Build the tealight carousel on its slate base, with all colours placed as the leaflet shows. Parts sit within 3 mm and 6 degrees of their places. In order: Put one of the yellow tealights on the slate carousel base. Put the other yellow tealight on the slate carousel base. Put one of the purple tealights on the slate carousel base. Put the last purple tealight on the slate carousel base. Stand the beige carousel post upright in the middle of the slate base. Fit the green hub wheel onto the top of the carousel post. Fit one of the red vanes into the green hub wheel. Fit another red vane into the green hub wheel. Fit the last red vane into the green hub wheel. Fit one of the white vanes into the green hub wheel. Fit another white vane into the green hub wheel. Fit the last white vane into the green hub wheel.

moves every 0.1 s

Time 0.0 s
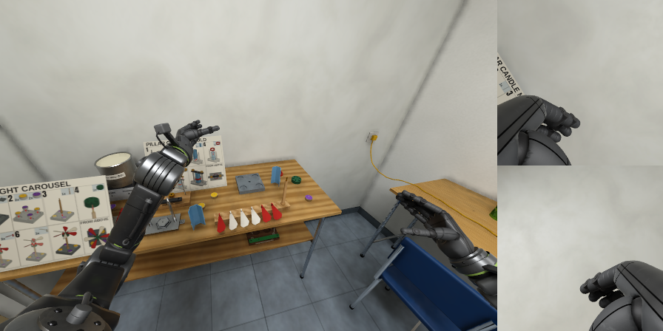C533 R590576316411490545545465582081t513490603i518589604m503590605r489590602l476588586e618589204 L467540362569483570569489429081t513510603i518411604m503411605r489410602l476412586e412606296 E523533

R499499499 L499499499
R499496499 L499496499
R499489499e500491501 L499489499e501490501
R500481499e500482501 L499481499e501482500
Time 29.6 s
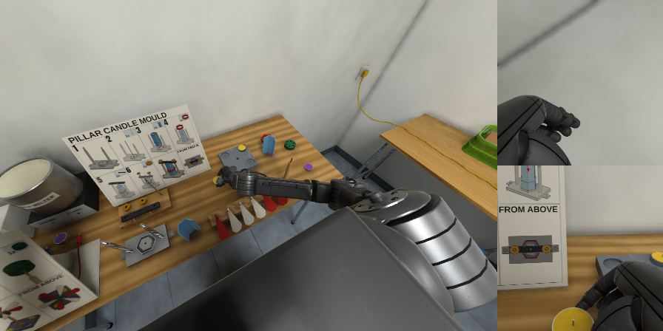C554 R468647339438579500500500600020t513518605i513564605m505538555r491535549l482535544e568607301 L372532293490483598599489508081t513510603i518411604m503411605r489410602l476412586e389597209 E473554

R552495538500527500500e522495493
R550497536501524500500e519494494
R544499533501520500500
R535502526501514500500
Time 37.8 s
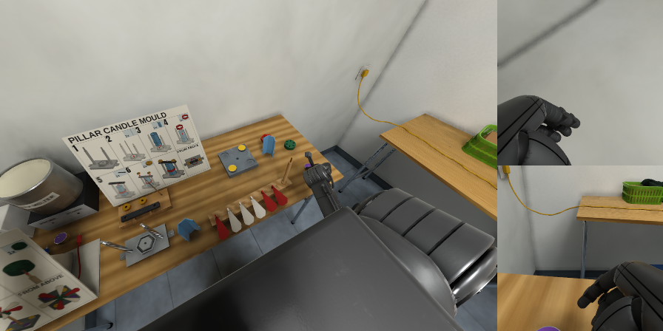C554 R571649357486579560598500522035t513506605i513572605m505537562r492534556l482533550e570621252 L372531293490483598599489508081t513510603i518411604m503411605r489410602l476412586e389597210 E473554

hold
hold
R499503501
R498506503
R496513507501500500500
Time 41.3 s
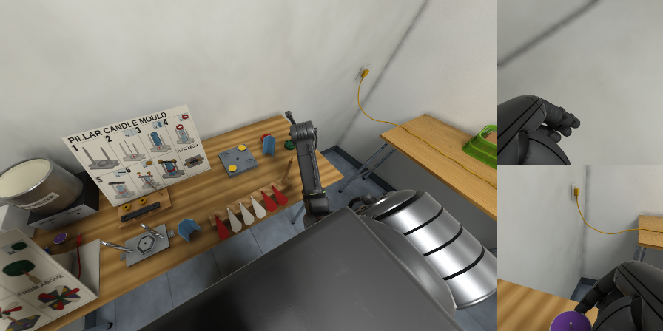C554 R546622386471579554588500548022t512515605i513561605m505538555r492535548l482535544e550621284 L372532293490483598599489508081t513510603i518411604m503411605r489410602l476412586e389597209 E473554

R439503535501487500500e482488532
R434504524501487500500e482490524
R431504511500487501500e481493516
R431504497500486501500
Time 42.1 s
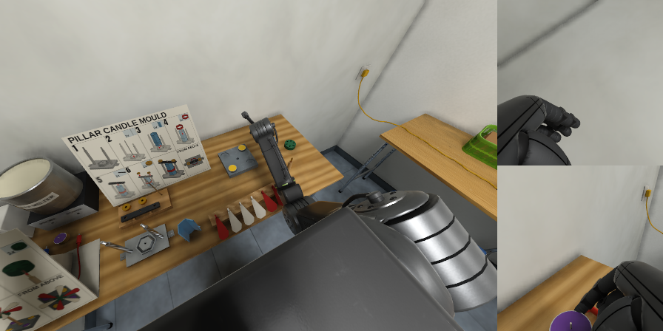C554 R502625390456579543570499572022t512515605i513561605m505538555r492535548l482535544e536619290 L372531293490483598599489508081t513510603i518411604m503411605r489410602l476412586e389597209 E473554

R441515463500487501500e488507481
R446526466500487501500e502505487
R452538470500488501500e515503495
R464545476500490500500e524500504
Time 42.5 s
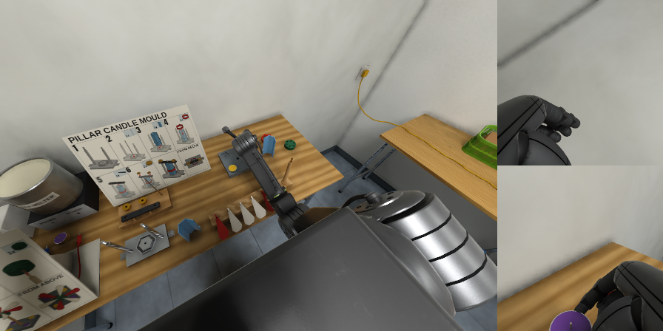C554 R484632378450579537559499581022t512515605i513561605m505538555r492535548l482535544e535621285 L372532293490483598599489508081t513510603i518411604m503411605r489410602l476412586e389597209 E473554

R478546484500493501500e526498510
R490538491e522496512
R497526496499498501500e516496511
R501514498e510496508
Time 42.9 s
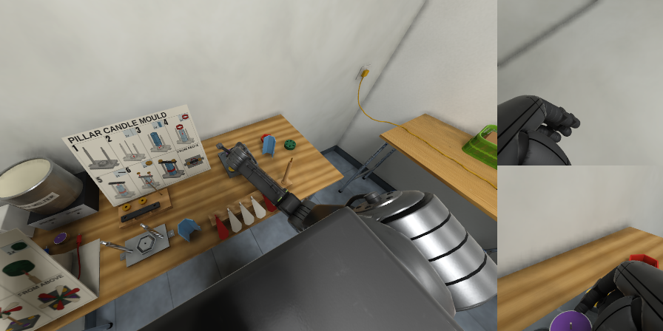C554 R477645374448578534554499584022t512515605i513561605m505538555r492535548l482535544e542620287 L372531293490483598599489508081t513510603i518411604m503411605r489410602l476412586e389597209 E473554

R502506499e505498505
hold
hold
hold
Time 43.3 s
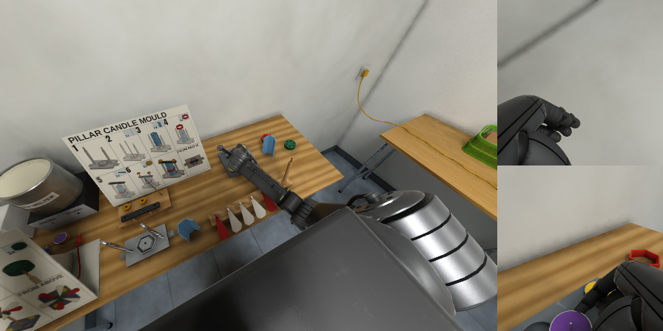C554 R477647374448579533554500584022t512515605i513561605m505538555r492535548l482535544e544620288 L372531293490483598599489508081t513510603i518411604m503411605r489410602l476412586e389597209 E473554

hold
hold
R501499500
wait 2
R498500502
R494500504
R485502509
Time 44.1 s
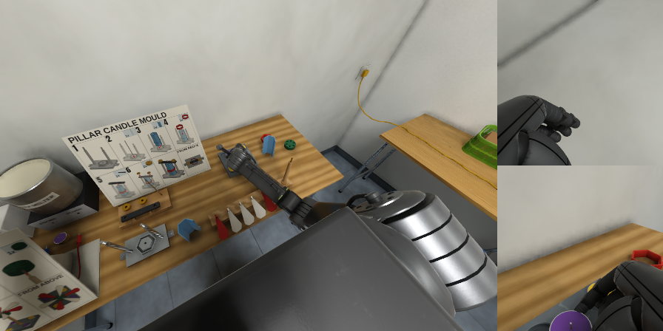C554 R476647375448579533554500584022t512515605i513561605m505538555r492535548l482535544e543620289 L372531293490483598599489508081t513510603i518411604m503411605r489410602l476412586e389597209 E473554

R479504513e480491517
R479508512e483490518
R485509510e489491516
R493509505e494495510
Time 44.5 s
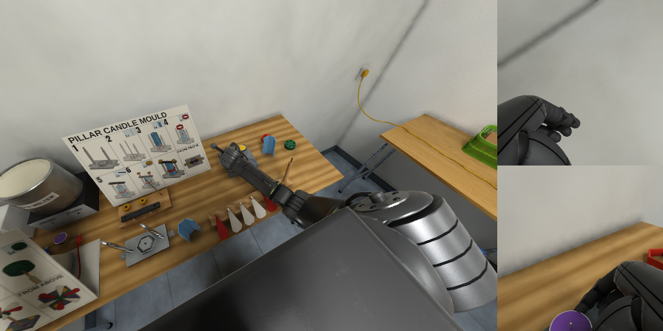C554 R470650379448579533554500584022t512515605i513561605m505538555r492535548l482535544e538617294 L372532293490483598599489508081t513510603i518411604m503411605r489410602l476412586e389597209 E473554

R498506502
R500503500
R501503500
R501503499
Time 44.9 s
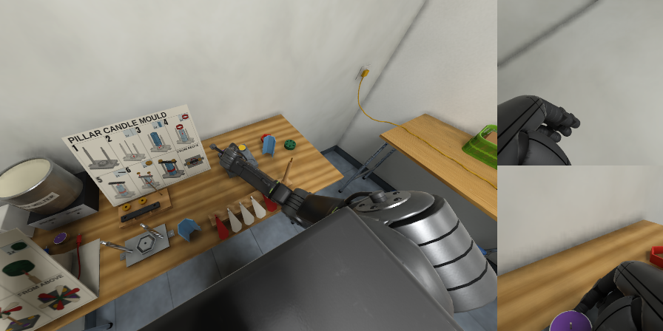C554 R469651379448579533554500584022t512515605i513561605m505538555r492535548l482535544e537616295 L372531293490483598599489508081t513510603i518411604m503411605r489410602l476412586e389597209 E473554

R501503499
R501503499
R501503500
R501503500
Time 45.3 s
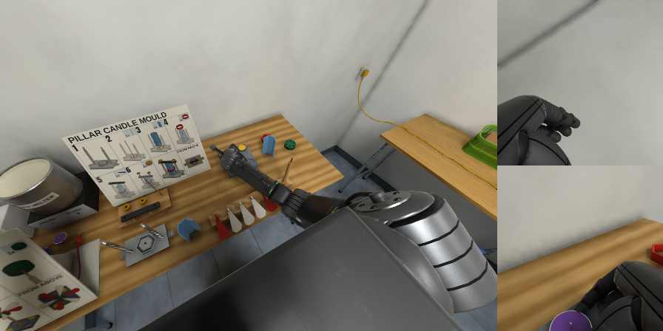C554 R469653379448579533554500584022t512515605i513561605m505538555r492535548l482535544e537617295 L372531293490483598599489508081t513510603i518411604m503411605r489410602l476412586e389597209 E473554

R501503500e501497504
R501502499e502497505
hold
hold
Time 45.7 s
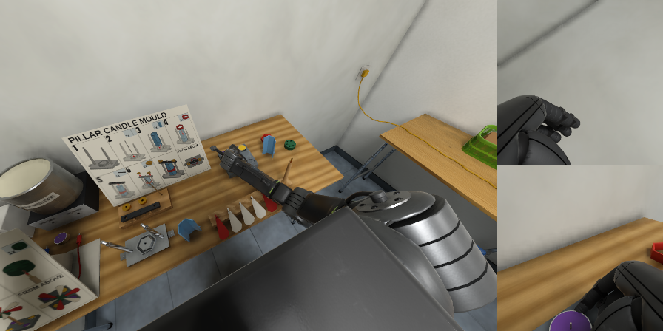C554 R469653379448579533554500584022t513515605i513561605m505538555r492535548l482535544e537616296 L372532293490483598599489508081t513510603i518411604m503411605r489410602l476412586e389597209 E473554

hold
Rt500510498i501491498
R502500499t500509498
Rt500503500i500497500
Rt500499500i500501500
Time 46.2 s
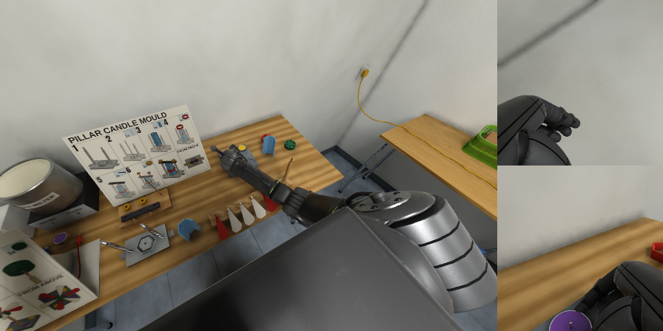C554 R469654379448579533554500584022t513515605i513561605m505538555r492535548l482535544e538616296 L372532293490483598599489508081t513510603i518411604m503411605r489410602l476412586e389597209 E473554

Rt500498500i500502500
Rt499498500i500502500
Rt499497500i500502500
Rt499494500i500506500m500500501r500500501l500500501
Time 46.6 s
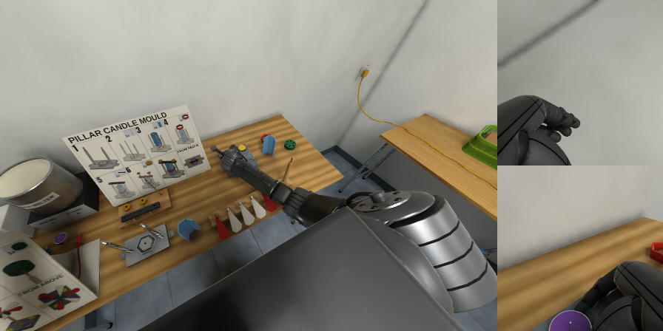C554 R469654379448579533554500584024t514513605i513563605m505538555r492535548l482535544e538616296 L372532293490483598599489508081t513510603i518411604m503411605r489410602l476412586e389597209 E473554

Ri500507500m500499504r500498502l500500502
Rt499495500i500505500m500499506r500499505l500500503
Rt499496500
Rm500500504r500500503l501498503
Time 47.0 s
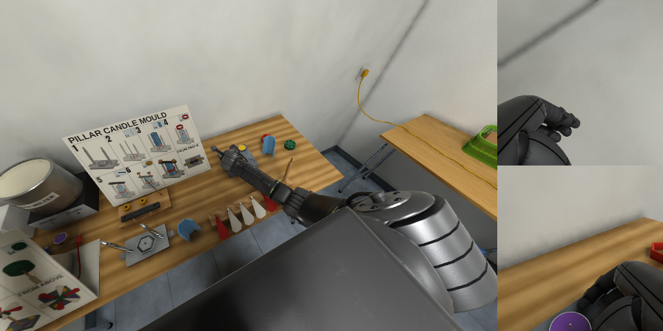C554 R469654379448579533554500584031t513509605i513569605m505537560r492534552l482535547e538616296 L372532293490483598599489508081t513510603i518411604m503411605r489410602l476412586e389597209 E473554

Ri500499500r500500502l501498503
Rr500500502
Rt498499499
Rl500500501
Rt498500499
hold
Lm500501500
Rt499501500 Li498500500m500513500r500507501l500501501
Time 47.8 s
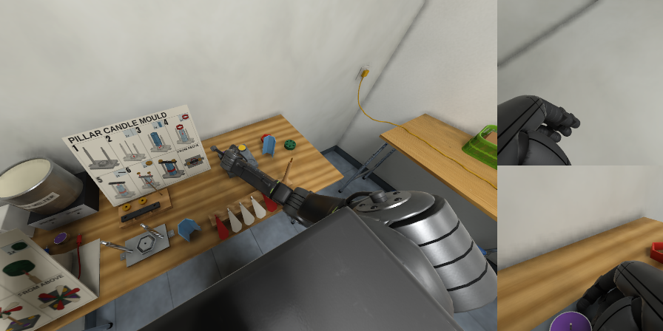C554 R469654379448579533554500584032t512508604i513568605m505537562r492534555l482533550e538616296 L372532293490483598599489508081t513510603i518411604m503411605r489410602l476412586e389597209 E473554

Li497500500m500540488r500532497l501517506
Rt499502501 Li496500500m501547471r501553476l505544499
Li497500500m502536460r502547460l506553476
Rt499502501 Lm502516469r501524458l504536460
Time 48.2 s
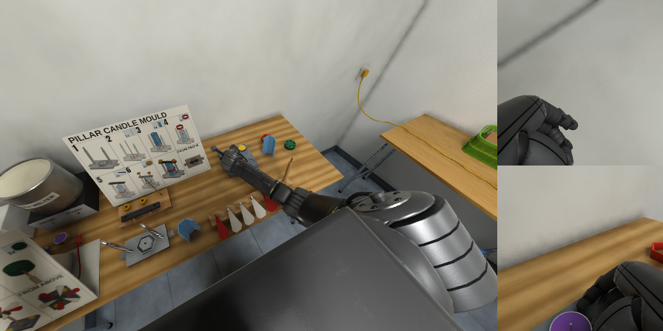C554 R469654379448579533554500584032t512508604i513568605m505537562r492534555l482533550e538616296 L372532293490483598599489508063t513510603i514411604m504459579r491461581l481455585e389597209 E473554

Rt499502500 Li499500500l501512466
Rt499502500 Lm500501495r500500493l500499485
Lr501500498l500500496
R501498500t499503500 L498501498t500495501i500505501r501500498l501500498
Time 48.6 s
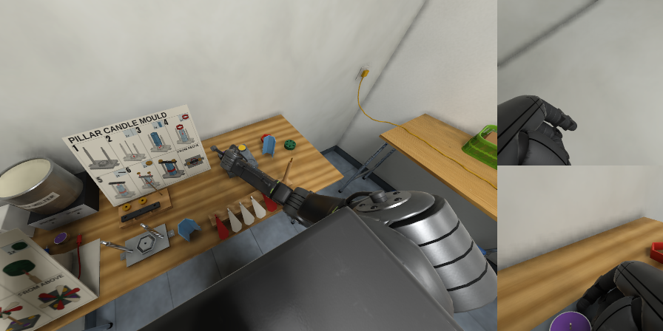C554 R469653379448579533554500584031t512509605i513568605m505537562r492534555l482533550e538616296 L372532293490483598599489508061t513511603i513411604m505463563r491467558l482467552e389597209 E473554

R501495500 L492504495500499500500t500489501i500511501
R503486499 L481510490500495499500t500488501i500511501
R506474498500499500500t500501500 L469517484499489498500
R514462494501497502500t501499500 L460521480498483497500t500489501i500511501m500500499l500500499e509510489
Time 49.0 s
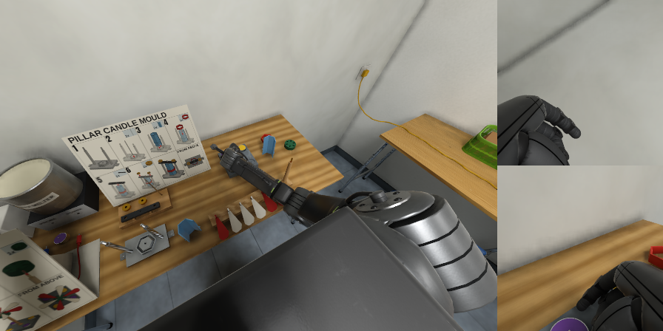C554 R470650379448579533554500584029t512511605i513568605m505537562r492534555l482533550e539616296 L367534291486483598599488512043t513499605i513423605m505463563r492467555l483467550e391599206 E473554

R525452490501494503500 L455524479498478496500t500498500i500503500l499500500e508509493
R537449486502491505500 L453525479497476496500t500495500i500505500l499500500e507507498
R547450482502489506500 L453525479496475495500t501482498i501516498m500500498r499499498l500500499e505506502
R553454480502488507500 L457522481493475495500t500501500i500501500m500500501r499500500l501500500e505506512
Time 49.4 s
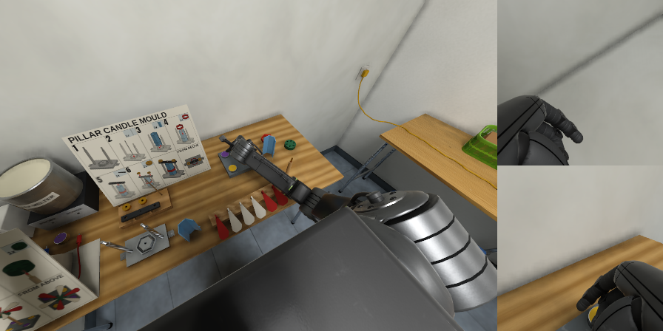C554 R480634375442576530547501588030t512510605i513568605m505537562r492534555l482533550e553616295 L351542284462487592592484536030t513490605i513432605m505463562r492466555l482467550e393602204 E473554

R557457477502487507500 L463519483491476494500t500504500i500496500m500500501e510511531
R559460476502487507500 L468514486489477493500i499490500r500500501e526521562
R561463476502487507500 L472513488487478492500e538522582
R562466476502487507500 L473514490485479492500e540514585
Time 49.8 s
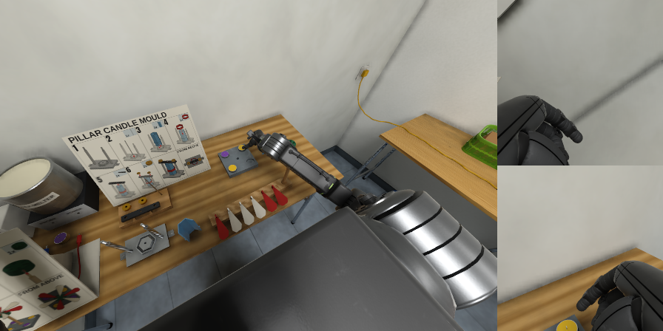C554 R498621368433570523534502594030t513510605i513568605m505537562r492534555l482533550e579609291 L338548278440500580579484560036t513494605i513428605m505463562r491466555l482467550e399607218 E473554

R563468475502487507500 L472515490484480491500e531502572
R562469474502487507500 L469516488483481491500e519492556
R561470473502487507500 L465517486483482490500e509486543
R560471472502487507500e555431458 L460518483483483489500e503481538
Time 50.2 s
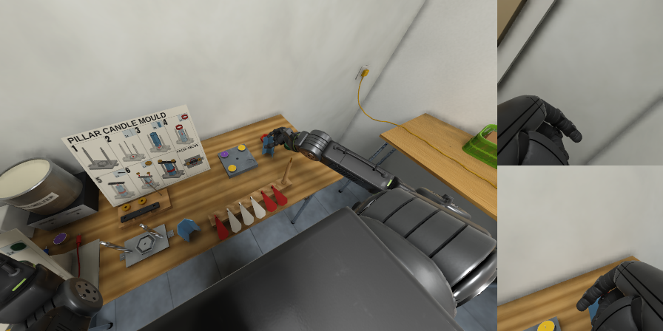C554 R518611359425564515521502598030t513510605i513568605m505537562r492534555l482533550e603589280 L327554274426520564563490577036t513494605i513427605m505463562r492466555l482467550e406607238 E473554

R560472473502487507500e541442451 L456520482483485487500e500477538
R559473476502488506500e526461448 L451522481483487485500e495471536
R556475479503491505500e512484448 L448524480483490483500e488465531
R547479483e502503455 L445525478484491481500e483459528
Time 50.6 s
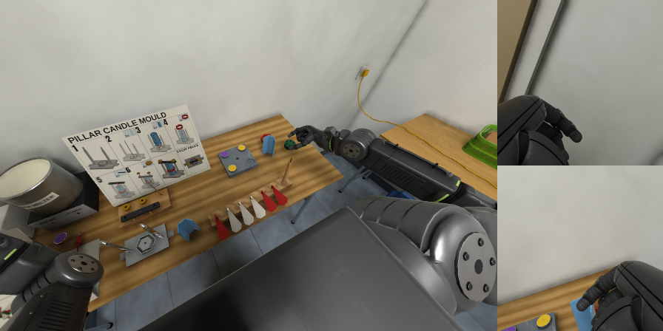C554 R537603351420559505507501600030t513510605i513568605m505537562r492534555l482533550e614575264 L311562268422543546550497587036t513494605i513427605m505463562r492466555l482467550e405599249 E473554

R533485486502497502500e496512466 L443525477486492480500e478452524
R520491491e495512480 L449523479490493483500e479453520
L460518484494495489500e483462513
R505498498 L475512490e490476508
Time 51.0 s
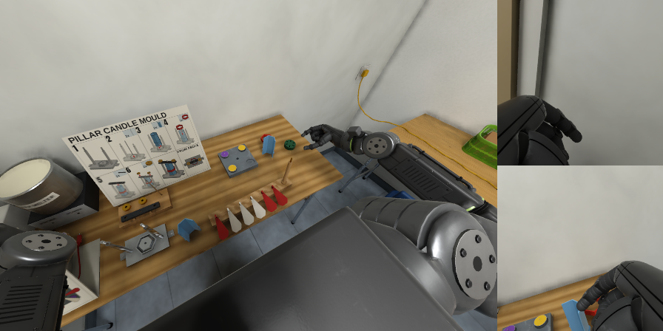C554 R546599348418558504505500600030t513510605i513568605m505537562r492534555l482533550e613578255 L294571261429563533542499591036t513494605i513427605m505463562r492466555l482467550e399584256 E473554

L488505494499499498500
hold
hold
hold
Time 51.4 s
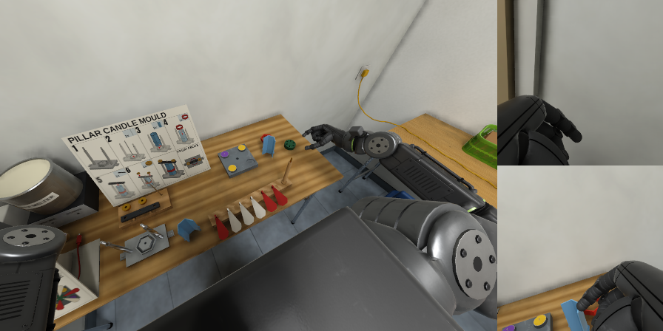C554 R546599348418558504504500600030t513510605i513568605m505537562r492534555l482533550e613579255 L291572259430564532542500591036t513494605i513427605m505463562r492466555l482467550e398581257 E473554

hold
hold
hold
R499500499 L500499498
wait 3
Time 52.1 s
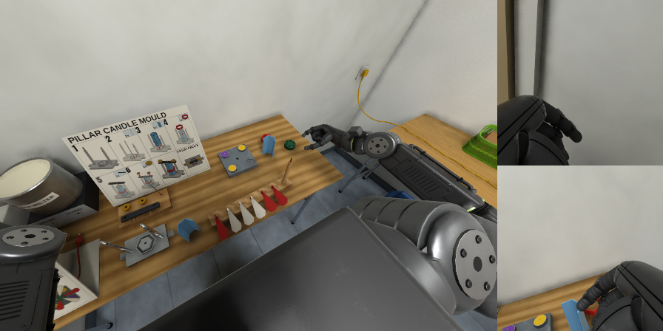C554 R546599348418558504504500600030t513510605i513568605m505537562r492534555l482533550e613579255 L291572259430564532542500591036t513494605i513427605m505463562r492466555l482467550e398581257 E473554

hold
B501496500
B504486500
B509471500
B514458499
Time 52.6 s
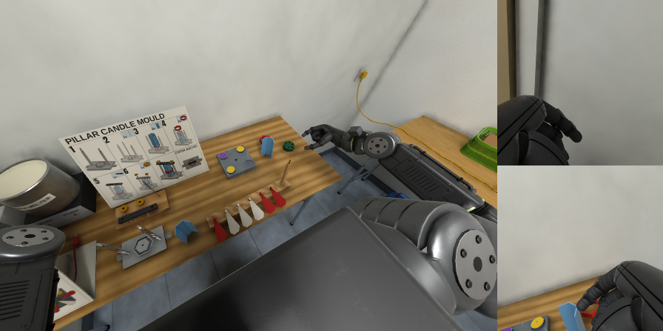C553 R547598349419558504505499600030t513510605i513568605m505537562r492534555l482533550e615579257 L292573260431564532542499591036t513494605i513427605m505463562r492466555l482467550e399581259 E473554

B516449499
B517445499
B517446499
L499500495500500500500 B515454499
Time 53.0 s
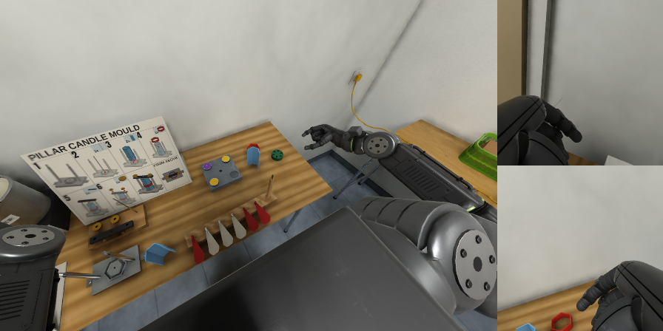C554 R546599348418557504504500600030t513510605i513568605m505537562r492534555l482533550e612578254 L291572259430564532542500591036t513494605i513427605m505463562r492466555l482467550e397581256 E473554

B511466500
B506482500
hold
L496502495
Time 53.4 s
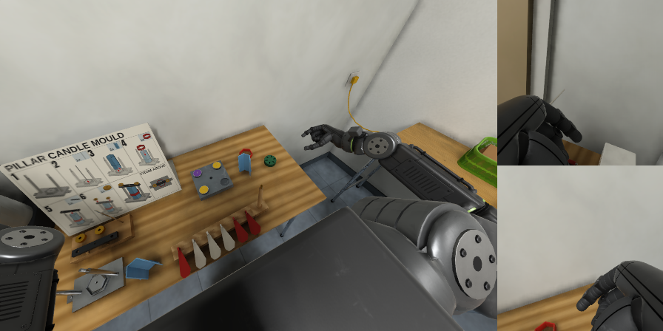C554 R545599347418557504504500600030t513510605i513568605m505537562r492534555l482533550e612578253 L291572258430564532542500591036t513494605i513427605m505463562r492466555l482467550e396581255 E473554

hold
hold
hold
hold
